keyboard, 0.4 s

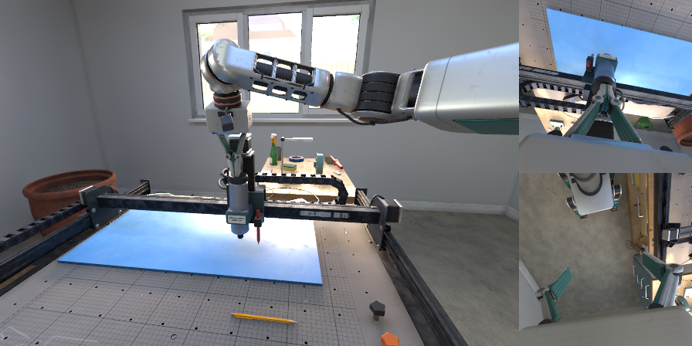R 749 -15 563, 0 100 0, -99 0 15, 144. L -68 188 628, 2 96 27, -99 -2 15, 0. Camera 1209, 0 30 95, 100 1 0

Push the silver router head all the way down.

L> f19
